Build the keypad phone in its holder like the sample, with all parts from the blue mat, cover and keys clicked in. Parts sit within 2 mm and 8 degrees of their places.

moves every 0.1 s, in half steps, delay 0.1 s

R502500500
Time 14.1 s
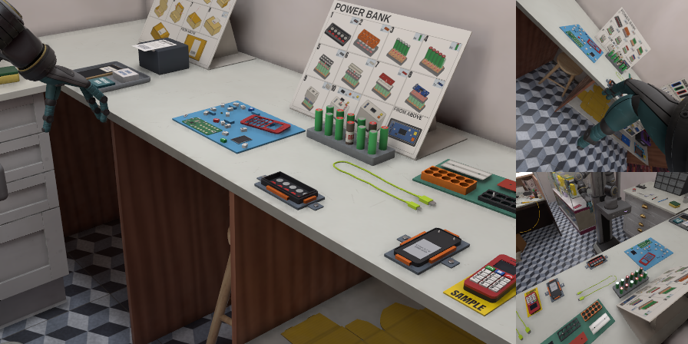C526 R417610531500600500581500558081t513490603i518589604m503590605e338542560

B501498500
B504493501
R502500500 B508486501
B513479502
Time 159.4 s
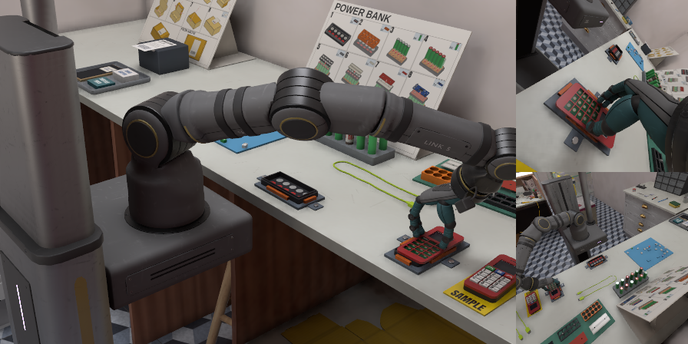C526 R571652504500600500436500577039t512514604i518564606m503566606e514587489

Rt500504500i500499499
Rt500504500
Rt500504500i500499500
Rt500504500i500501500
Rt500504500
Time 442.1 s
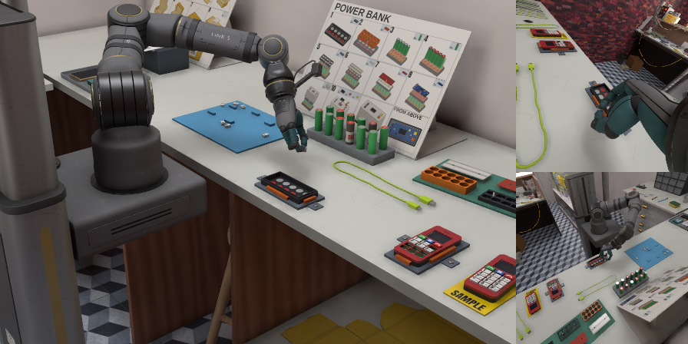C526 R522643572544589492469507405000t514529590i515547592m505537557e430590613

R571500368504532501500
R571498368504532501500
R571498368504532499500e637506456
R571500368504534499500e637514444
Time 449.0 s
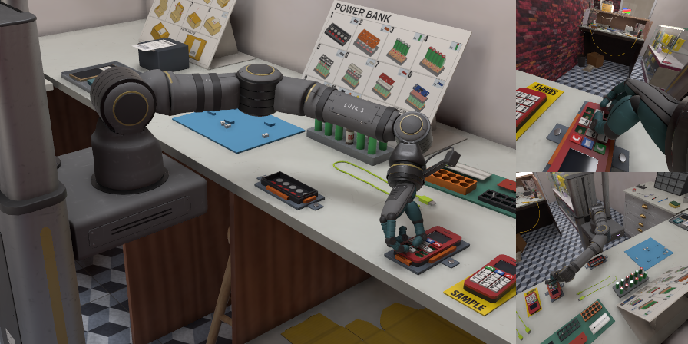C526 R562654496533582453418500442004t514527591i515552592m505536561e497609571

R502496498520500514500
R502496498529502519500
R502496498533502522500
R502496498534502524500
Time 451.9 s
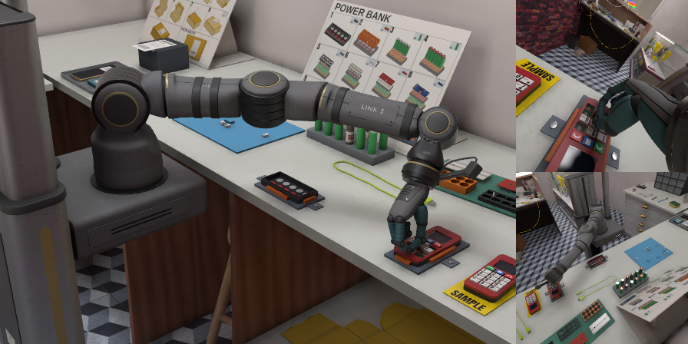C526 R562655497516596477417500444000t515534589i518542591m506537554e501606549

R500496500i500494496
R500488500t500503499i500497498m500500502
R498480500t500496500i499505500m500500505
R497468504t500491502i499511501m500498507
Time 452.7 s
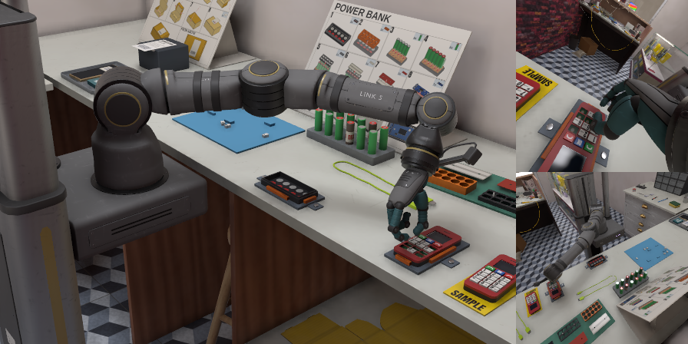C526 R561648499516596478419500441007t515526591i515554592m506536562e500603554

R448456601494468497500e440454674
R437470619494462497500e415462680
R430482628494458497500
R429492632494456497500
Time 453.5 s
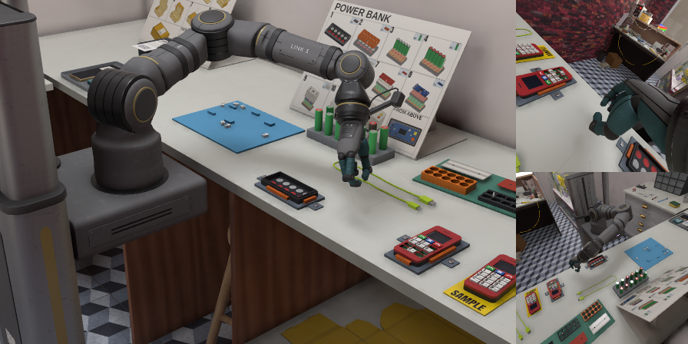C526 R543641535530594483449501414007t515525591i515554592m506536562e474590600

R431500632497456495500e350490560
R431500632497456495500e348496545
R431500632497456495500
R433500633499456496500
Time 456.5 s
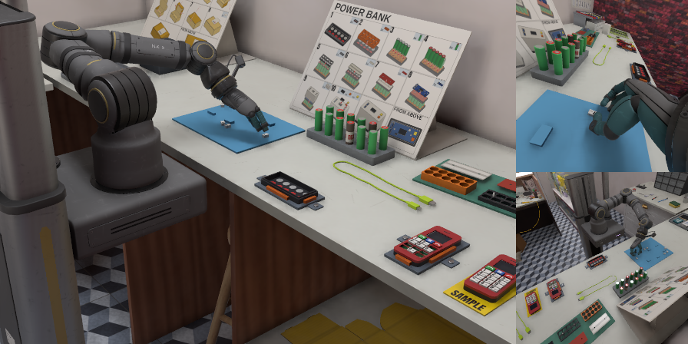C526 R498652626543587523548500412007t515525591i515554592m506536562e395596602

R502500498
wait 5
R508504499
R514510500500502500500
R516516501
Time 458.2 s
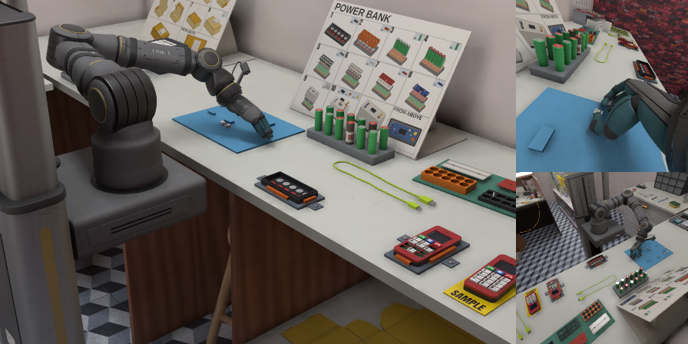C526 R501657626543587523547500412007t515525591i515554592m506536562e398598604

hold
Rt500505500i500495500
Ri501495500
Ri501495500
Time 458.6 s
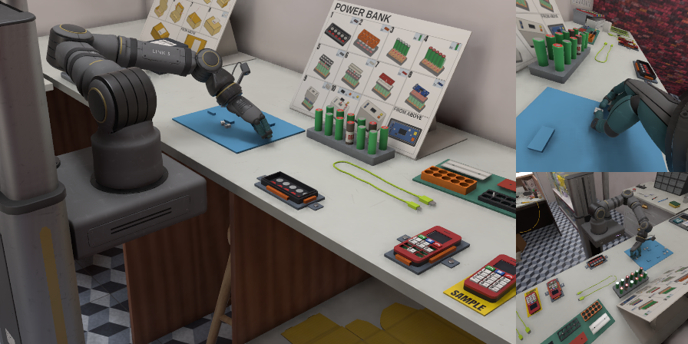C526 R501657626543587523547500412000t514530591i515550592m506536562e398598604

Rt500498499i500499499
Rt500501498i500498498m500500499
Rm500500498
Rt500503499i500497499m500500497
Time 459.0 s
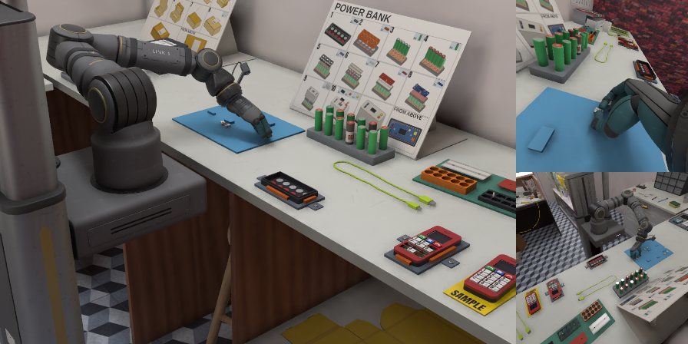C526 R501657626543587523547500412000t514529591i515547592m506536562e398598604

hold
Rm500500498
Rt501503499
hold
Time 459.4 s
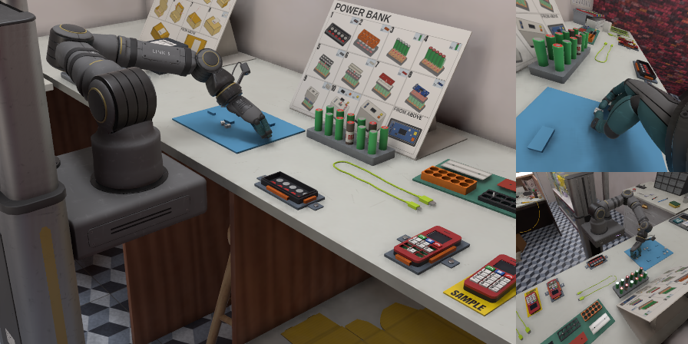C526 R501657626543587523547500412000t514529591i515547592m506536559e398598604

hold
R502496498
R502492498
R502486498
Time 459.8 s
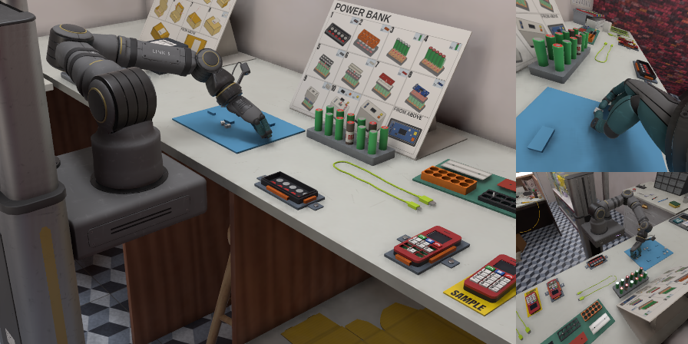C526 R501657626543587523547500412000t515529591i515547592m506536558e398598604

R502480500
R502470498
R505460495500502502500
R512450480500506502500
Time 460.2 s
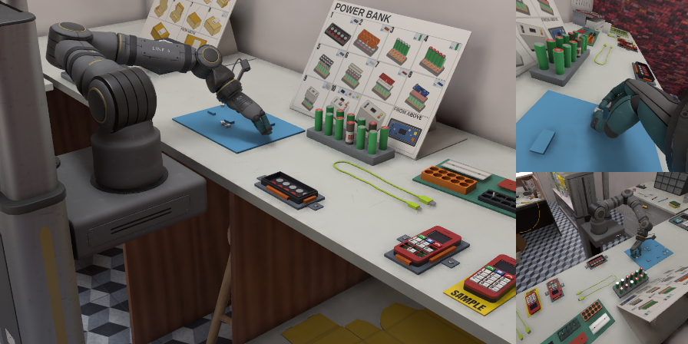C526 R501654626543587523547500412000t515529591i515547592m506536558e398597604

R520446463500514502500
R533450435502522502500
R546458410502530502500
R556470386502538502500
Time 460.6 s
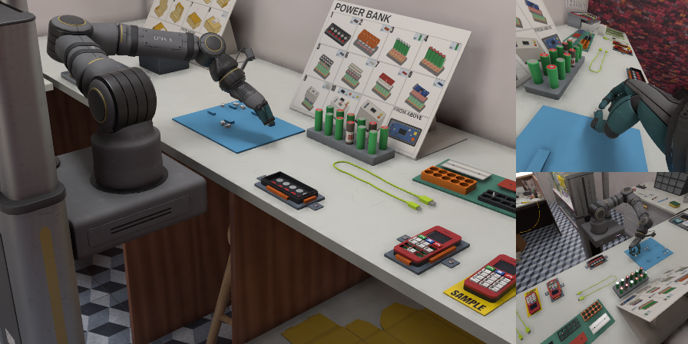C526 R503647621543588521542501409000t515529591i515547592m506536558e399593604

R564482373504542503500
R567492365503544505500e572490532
R568498363503546505500
R568500361504546503500
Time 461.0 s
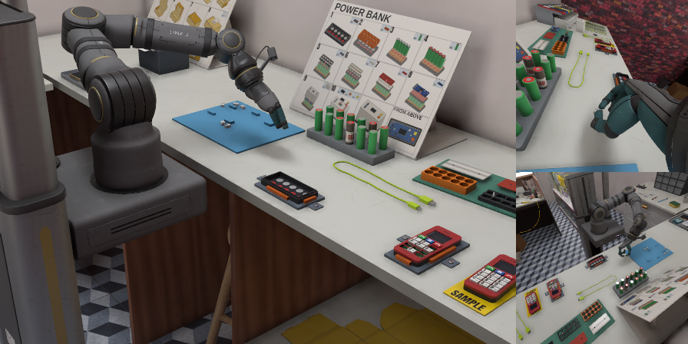C526 R512643603545588513523503403000t515529591i515547592m506536558e407590607

R568500361504546503500
R568500361504546503500
R568500361504546503500
R568500361504546503500
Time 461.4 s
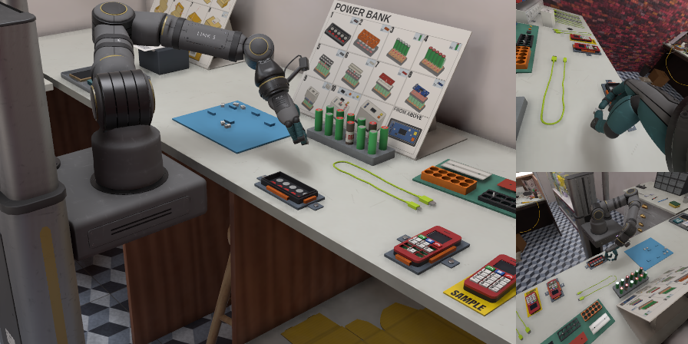C526 R523643581546589504498505400000t515529591i515547592m506536558e423588612

R568500361504546501500
R568498361504546501500
R568498361504546499500
R568498361506546499500e647514460
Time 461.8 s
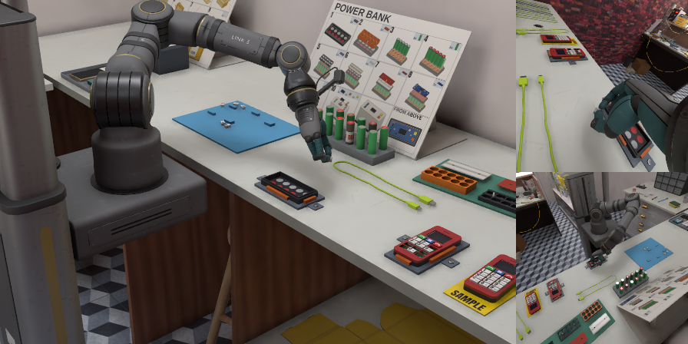C526 R533643560544590494473507404000t515529591i515547592m506536558e444588612

R568500361506546499500
R568500361506546501500
R568500361504546499500
R568500361504546499500
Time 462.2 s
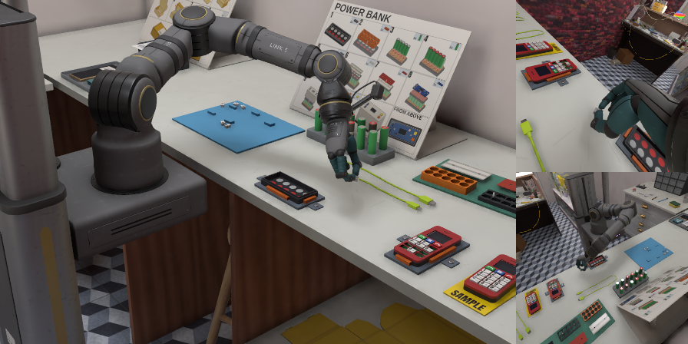C526 R544643538541590487450510414000t515529591i515547592m506536558e467590605

R568500363504544499500
R565504369504542499500
R559506378505540497500
R548518399505532497500
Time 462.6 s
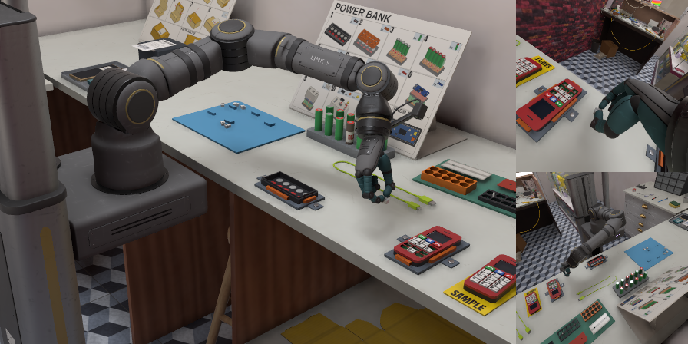C526 R554643517537590479431512428000t515529591i515547592m506536558e487593588

R538528421503526496500
R525538449
R515542472500508498500
R506538489
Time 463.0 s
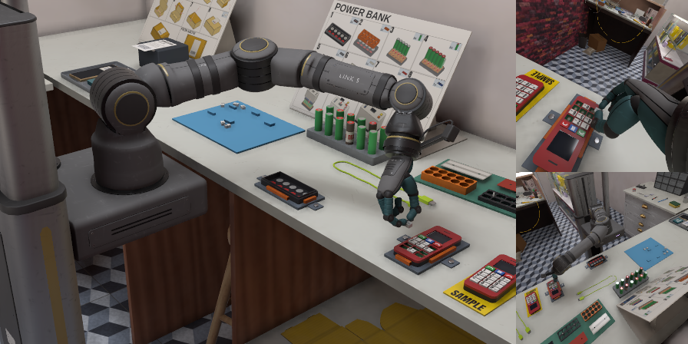C526 R561647503534591475421513441000t515529591i515547592m506536558e496598571

R501528496
R500518500
hold
hold
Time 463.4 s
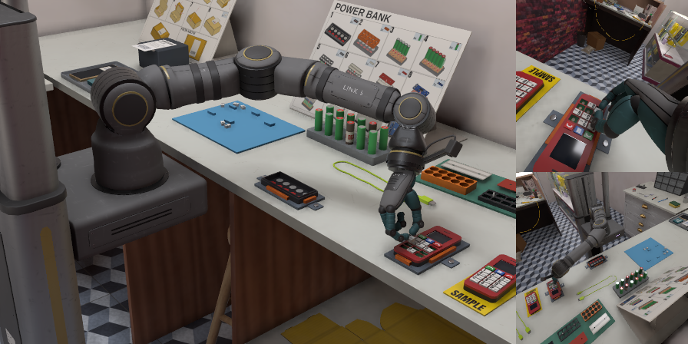C526 R562652502534590474420514442000t515529591i515547592m506536558e497600570

R500500500
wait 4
R498498502
hold
hold
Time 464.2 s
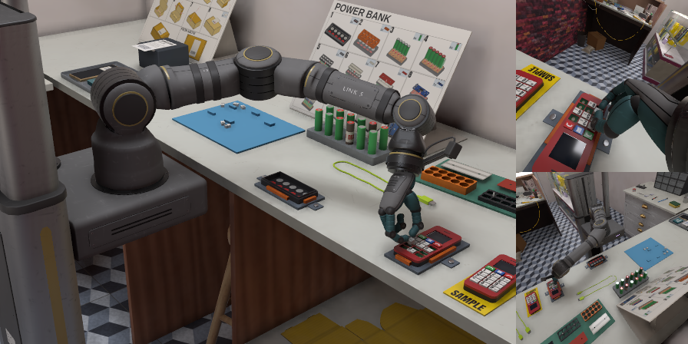C526 R562652502534590474420514442000t515529591i515547592m506536558e497600570

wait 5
R500504500500496500500
R500506500500492500500
R500508502
R500506502500494500500
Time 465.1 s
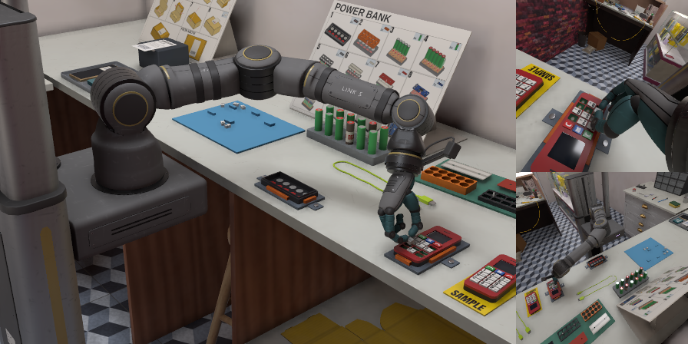C526 R561653502535590475421514440000t515529591i515547592m506536558e497600570

R500504502
hold
R500502498
hold
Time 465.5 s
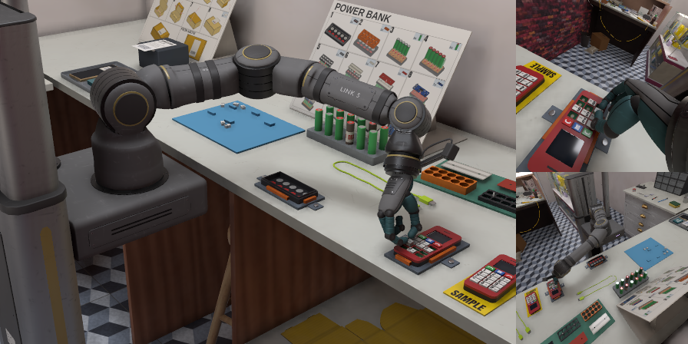C526 R561654502535590476423514438000t515529591i515547592m506536558e497600571

R499500496496500497500
R499500496491500494500
R500500500481500495500e494524525
R500502502472502497500
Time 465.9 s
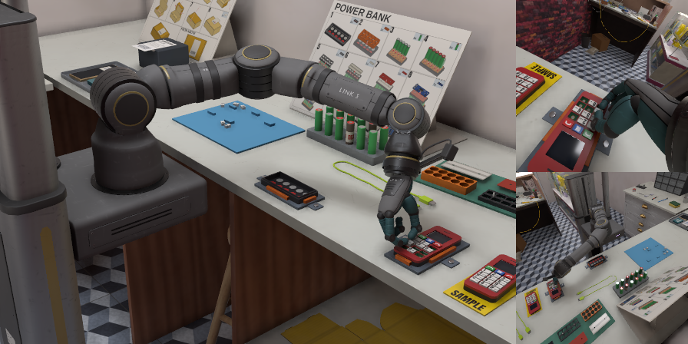C526 R561654501537589474423514438000t515529591i515547592m506536558e497601572

R501502504465502502500
R501504504467502505500
R501504504475500504500
R501502504484500501500
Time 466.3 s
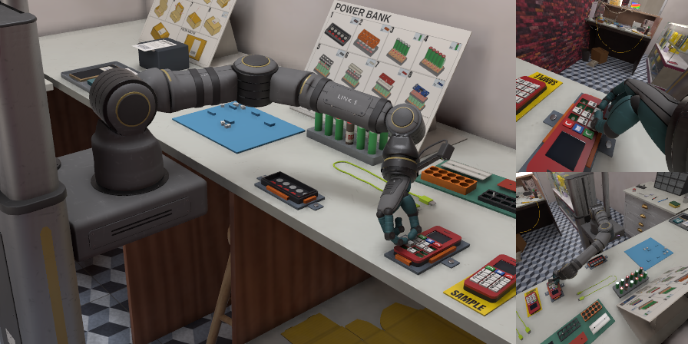C526 R561654502536584459422503437000t515529591i515547592m506536558e495606576

hold
hold
R500500500
hold
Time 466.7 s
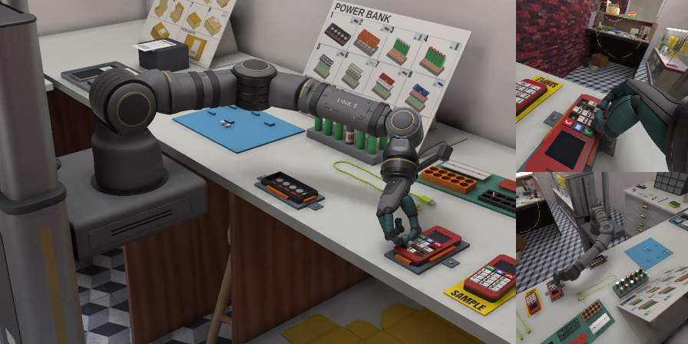C526 R562654502536582455422499437000t515529591i515547592m506536558e495609577

hold
Rt499501499i500499499
Rt499500500i500499500
Rt500499500i500501500
Rt501498500i500502500
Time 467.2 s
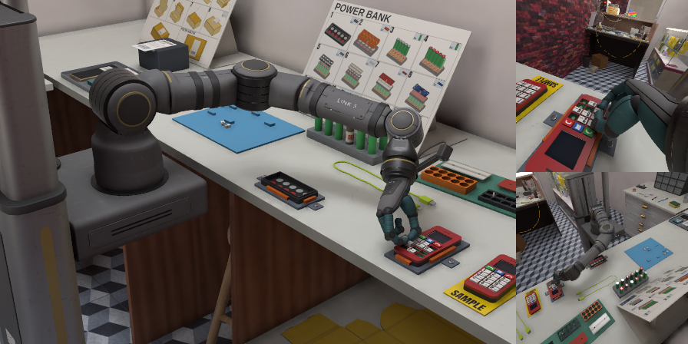C526 R562654502536582455422499437000t515529591i515547592m506536558e495609577

Rt500497500i499503500
hold
Rt500499500i500503500m500500501
hold
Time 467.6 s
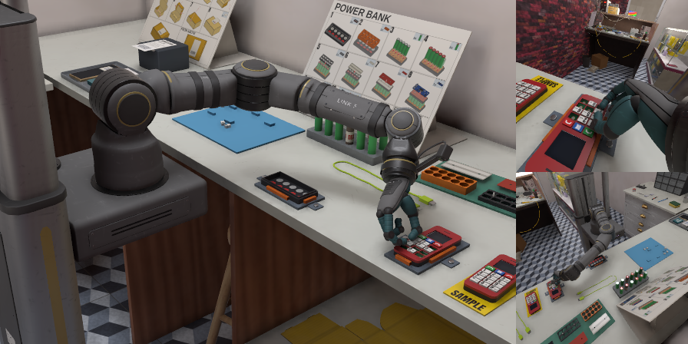C526 R562654502536582455422499437004t515527591i515550592m506536558e495609577

hold
R500498500
R500498500505502505500
R502496498516504511500
R503496496525508518500t500501500m500500502
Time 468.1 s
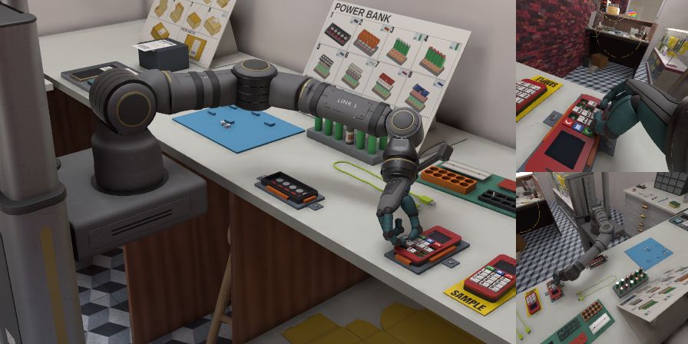C526 R562654502535583456422499437005t515527591i515552592m506536559e495609577

R503494496531508521500
R503494496532510524500m500500503
R503494496534510524500
R501496496529508519500
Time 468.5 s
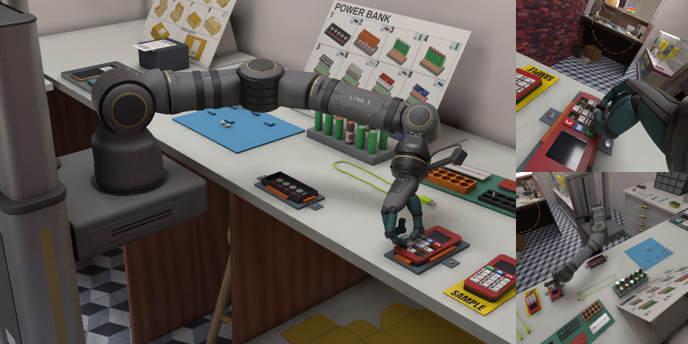C526 R562654502523592468419500441004t515527591i515552592m506536562e498606567

hold
R500496500509502506500
hold
Rt499504500i500495500
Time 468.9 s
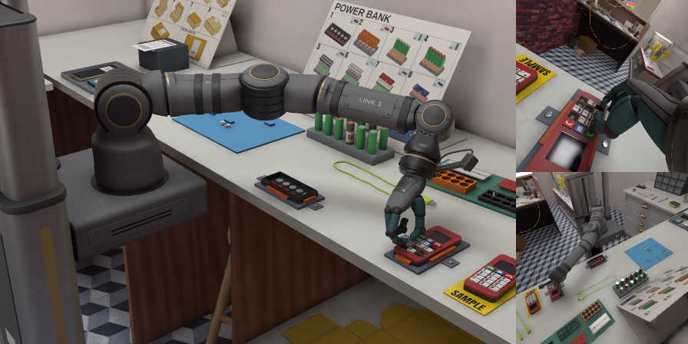C526 R561654502516596477418500443004t515527591i515552592m506536562e500605556

R500500500
Rt500504500i501495500
Rt500503500i501494500
Rt500503500
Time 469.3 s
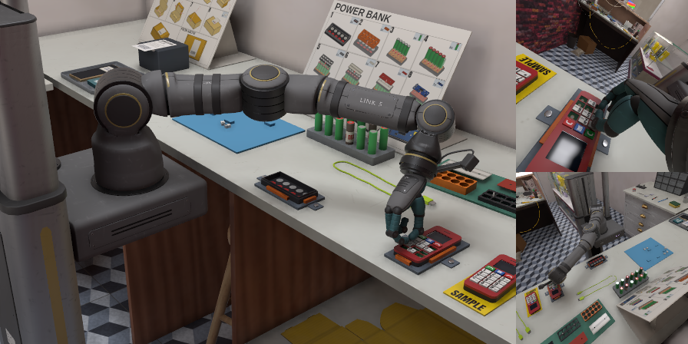C526 R561654502515596477417500443000t514531591i516547592m506536562e500605555

Rt500503500i500496499
R500500500t500504500
R500502500t500501498i500497498
R500506500t501502498m500500498
R500510500i501497498m500500497
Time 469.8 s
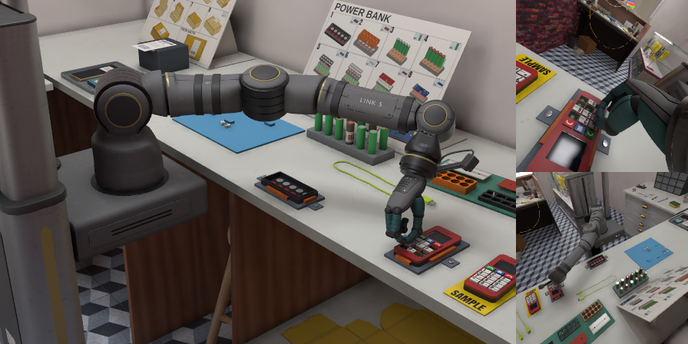C526 R561654502515596477417500443000t514534591i516543592m506536562e500605555

R500512500
R500514500t500502499m500500498
R500516500t501505498i501495497m500500498
Rt501508497i501492496m500500497
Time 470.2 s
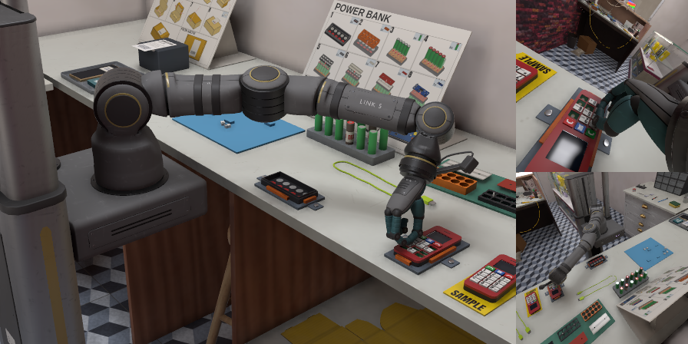C526 R561655502516596477418500443000t515534590i517542591m506536559e500606555

hold
Rm500500497
hold
Rm500500498
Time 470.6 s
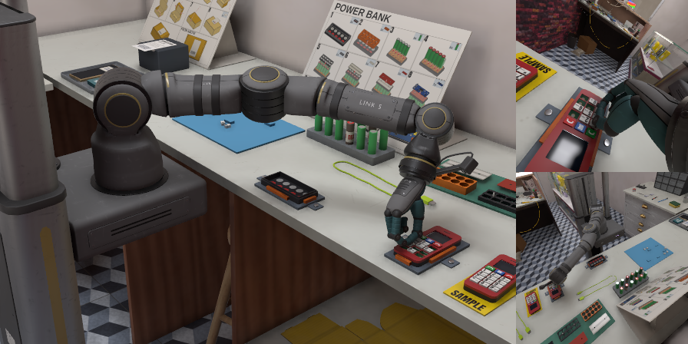C526 R561655502516596477418500443000t515534589i517542591m506536556e500606555

Rm500501498
R500508500
R500500500
R500492500t501506498i501495497
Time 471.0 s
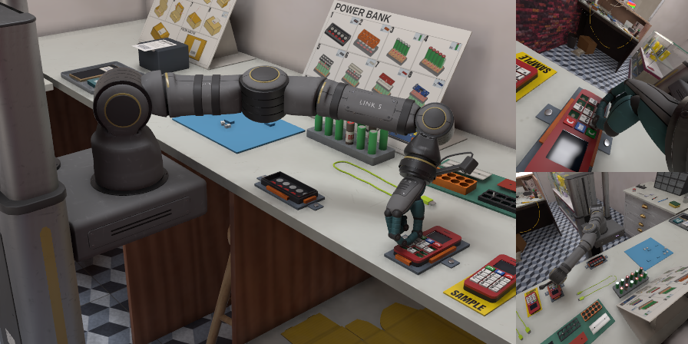C526 R561655502516596477418500443000t515534589i517542591m506537553e500606555

R500486500t500500499i500502499m500499504
R500474502t499493501i498509500m499499507
R497462506500496500500t499491502i497512501m499500508
R494452521500488500500t500492501i498509501
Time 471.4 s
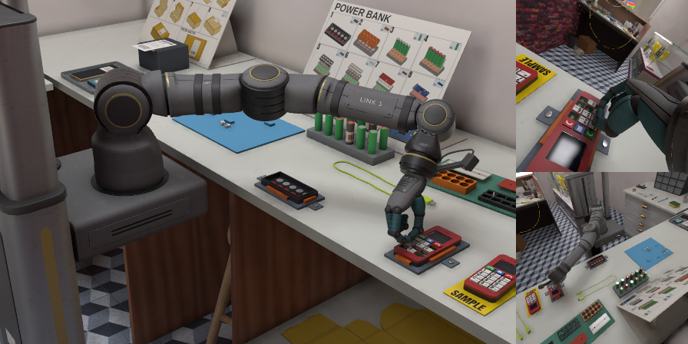C526 R561653502515596477417500444000t515531590i516547591m505536558e500605555

R487446540500476500500
R480446572498462498500e460456641
R469452600498446498500
R459462623497432495500
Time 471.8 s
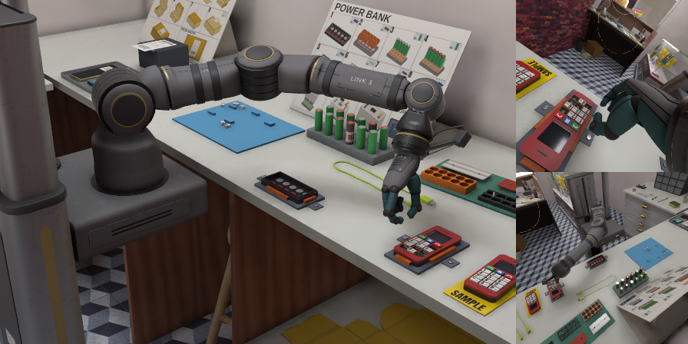C526 R560645508519596480426500433008t515525590i515554592m505537562e498599566

R453476636496424497500
R447488643496420497500
R447496645496418497500
R447500645497416495500
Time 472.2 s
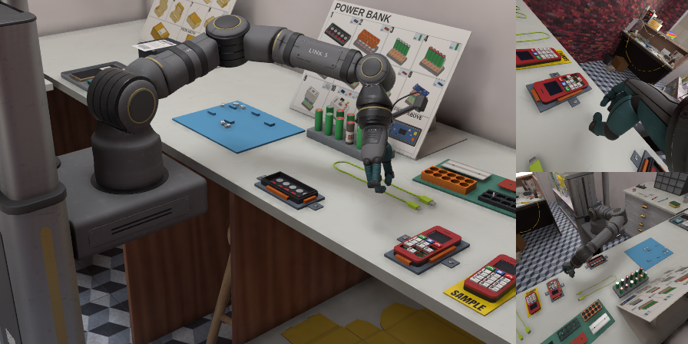C526 R554641529528595488458501409008t515525590i515554592m505537562e482591593

R447500645499416496500e345452575
R447500645499416496500e349452552
R447500645501418496500e355446528
R447500643501418496500
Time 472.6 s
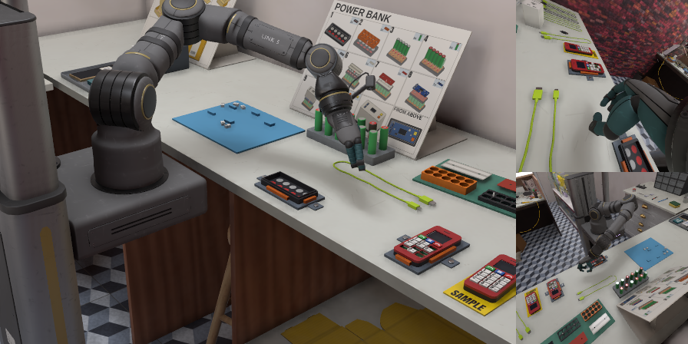C526 R546641553534594501502500400008t515525590i515554592m505537562e458583607

R446502641501418496500
R446502641503416496500
R444500641503416496500
R444500639505416497500
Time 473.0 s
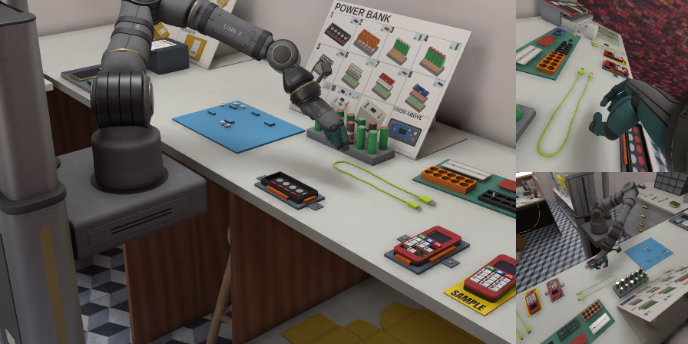C526 R537641575532593516545500411008t515525590i515554592m505537562e438574607

R442500638505416497500
R442500636505416497500
R440500636505416497500
R440500636505416497500
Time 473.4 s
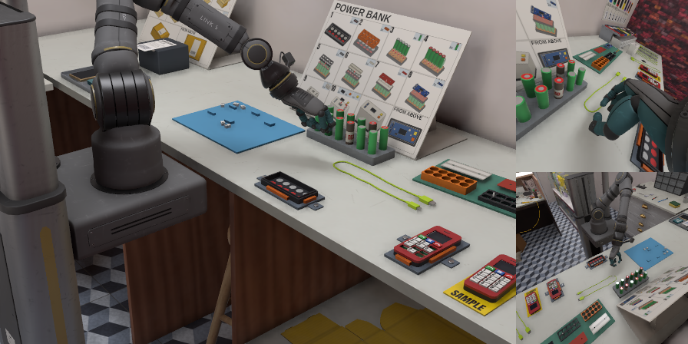C526 R528641597523592531580500440008t515525590i515554592m505537562e427561596

R439500636506416499500
R439500632506418499500
R438498627506420501500
R441496620508424499500
